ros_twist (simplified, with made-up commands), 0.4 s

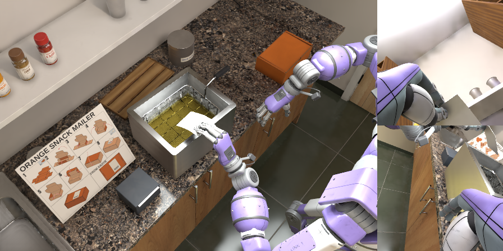R 368 -113 1060, -7 -4 -100, 56 83 -7, 89, tips 15 -5 124, 21 98 126, 4 98 125, -13 99 121. L 515 156 1202, 99 -13 -2, -2 -2 -100, 0, tips 15 -43 123, 20 -53 125, 5 -53 125, -12 -49 121. Base. Camera 155 735 2234, 33 -45 -83, -81 -58 -1

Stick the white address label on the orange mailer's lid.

right_twist: {linear: {x: 0.000, y: 0.000, z: 0.000}, angular: {x: 0.00, y: 0.00, z: 0.00}}
right_gripper: {position: 0.088}
right_thumb: {thumb_x: 0.000, thumb_y: 0.000, thumb_z: 0.000}
right_index: {index_x: 0.000, index_y: 0.000, index_z: 0.000}
right_middle: {middle_x: 0.000, middle_y: 0.000, middle_z: 0.000}
right_ring: {ring_x: 0.000, ring_y: 0.000, ring_z: 0.000}
left_twist: {linear: {x: 0.000, y: 0.000, z: 0.000}, angular: {x: 0.00, y: 0.00, z: 0.00}}
left_gripper: {position: 0.000}
left_thumb: {thumb_x: 0.000, thumb_y: 0.000, thumb_z: 0.000}
left_index: {index_x: 0.000, index_y: 0.000, index_z: 0.000}
left_middle: {middle_x: 0.000, middle_y: 0.000, middle_z: 0.000}
left_ring: {ring_x: 0.000, ring_y: 0.000, ring_z: 0.000}
cmd_vel: {linear: {x: -0.024, y: -0.159}, angular: {z: 0.037}}
